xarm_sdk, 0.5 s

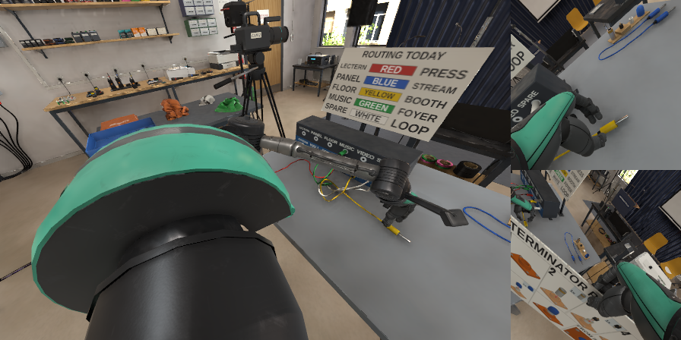R 582 -330 372, -6 0 -100, 71 70 -4, 0, tips 16 40 125, 23 52 126, 4 51 123, -13 49 122, -27 49 108. L 496 218 37, 1 -3 -100, -99 -14 0, 23, tips 15 -28 124, 24 -66 125, 6 -67 125, -9 -40 66, -21 -39 59. Base. Head 69 37. Camera 72 81 479, 23 74 -63, 93 -36 -9
right.set_servo_cartesian([582.2, -330.3, 372.2, -177.4, -2.5, 134.5])
right.set_gripper_position(0)
right.move_thumb(15.7, 40.0, 124.6)
right.move_index(22.7, 52.4, 126.1)
right.move_middle(4.2, 51.2, 123.1)
right.move_ring(-12.6, 48.9, 121.8)
right.move_little(-27.2, 49.5, 108.4)
left.set_servo_cartesian([496.4, 218.3, 37.2, -179.8, -2.0, -82.0])
left.set_gripper_position(208)
left.move_thumb(15.1, -28.0, 124.0)
left.move_index(23.7, -66.3, 125.2)
left.move_middle(6.4, -66.5, 124.8)
left.move_ring(-9.5, -40.1, 65.9)
left.move_little(-21.1, -39.0, 59.3)
base.move(0.0, 0.0, 0.0)
head.move(69.0, 37.3)

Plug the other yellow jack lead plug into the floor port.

right.set_servo_cartesian([581.8, -330.0, 373.3, -177.5, -2.5, 134.5])
right.move_thumb(14.7, 73.2, 107.5)
right.move_index(18.2, 30.5, 115.1)
right.move_middle(4.6, 43.3, 118.3)
right.move_ring(-11.3, 45.1, 120.1)
right.move_little(-27.3, 49.4, 108.3)
left.set_servo_cartesian([496.4, 215.9, 13.6, -179.7, -2.0, -82.3])
left.set_gripper_position(217)
left.move_thumb(15.1, -27.0, 123.9)
left.move_index(23.7, -67.4, 125.2)
left.move_middle(6.4, -66.5, 125.8)
left.move_ring(-10.5, -40.2, 65.9)
left.move_little(-21.1, -39.0, 60.3)
head.move(68.9, 37.3)
